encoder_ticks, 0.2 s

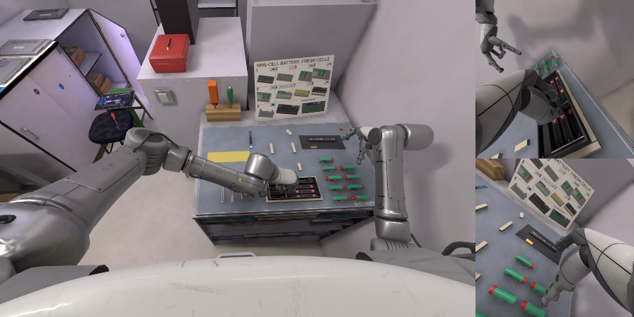R joints 5 26 15 110 29 -83 -3, 546 -494 146, 0 0 -100, 100 0 0, 104, tips 9 -10 133, 26 112 135, 7 113 135, -11 43 72. L joints 60 12 -102 91 31 -24 32, 422 -220 41, 1 -13 -99, -2 99 -13, 1, tips 17 -40 134, 25 -57 136, 7 -58 135, -11 -47 60. Torso joints 916. Base. Camera 126 -6 751, 55 -2 -84, -4 -100 0
2108,2339,2223,3299,2377,1108,2013,104,9,-10,133,26,112,135,7,113,135,-11,43,72,2731,2185,885,3083,2403,1775,2416,1,17,-40,134,25,-57,136,7,-58,135,-11,-47,60,916,0,0,2048

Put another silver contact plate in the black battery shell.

2108,2339,2223,3299,2377,1108,2013,104,9,-10,133,26,112,135,7,113,135,-11,43,72,2730,2185,884,3083,2403,1775,2416,11,16,-35,134,26,-66,136,7,-64,135,-11,-46,63,916,0,0,2048
